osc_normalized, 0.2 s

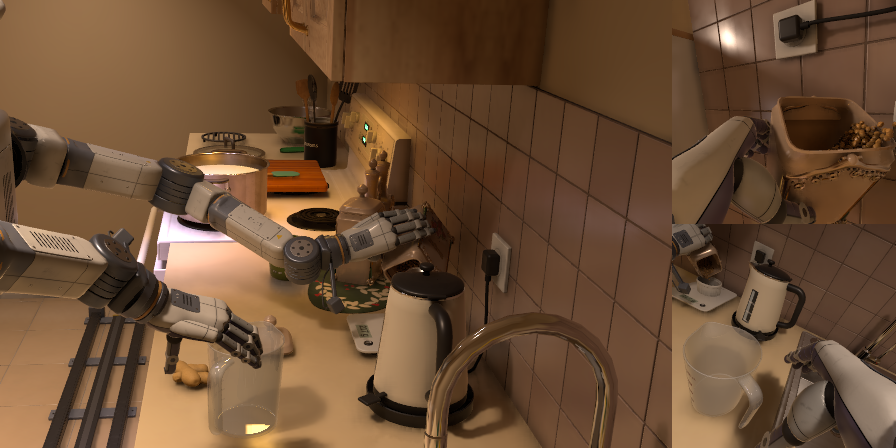R 473 -181 168, 15 30 -94, 98 11 19, 96, tips 15 -12 123, 21 106 124, 4 106 125, -13 107 122, -28 104 102. L 811 306 180, 70 69 -19, -64 48 -61, 90, tips 21 2 124, 20 -108 122, 6 -98 126, -13 -99 123, -27 -96 106. Base. Camera 580 -1240 704, 5 95 -30, 100 -5 4

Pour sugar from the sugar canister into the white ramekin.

[0.000, 0.000, 0.000, 0.000, 0.000, 0.000, -1.00, 0.000, 0.000, 0.000, 0.000, 0.000, 0.000, 0.000, 0.000, 0.000, 0.000, 0.000, 0.000, 0.000, 0.000, 0.000, 0.005, 0.029, -0.009, -0.079, 0.007, -0.001, -0.56, 0.000, 0.000, 0.000, 0.000, 0.000, 0.000, 0.000, 0.000, 0.000, 0.000, 0.000, 0.000, 0.000, 0.000, 0.000, 0.000, 0.000, 0.000]
